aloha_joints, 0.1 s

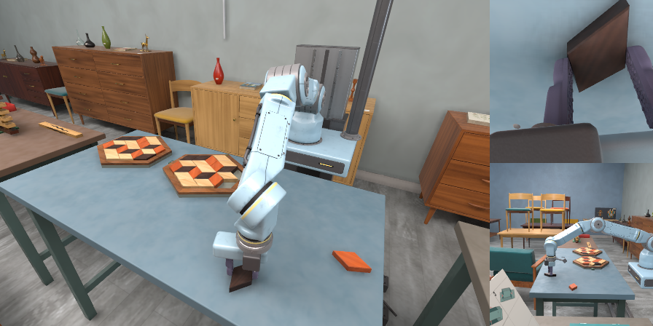R joints -3 68 11 52 -32 71 -25, 745 93 26, 0 0 -100, 33 -94 0, 41. Torso joints 539. Base. Camera 1046 224 469, -78 -40 -49, -47 88 2
[-0.057, 1.196, 0.200, 0.905, -0.558, 1.241, -0.441, 0.57, 0.539, 0.000, 0.000, 0.000]

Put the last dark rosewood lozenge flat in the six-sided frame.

[-0.058, 1.185, 0.198, 0.908, -0.558, 1.251, -0.441, 0.44, 0.539, 0.000, 0.000, 0.000]
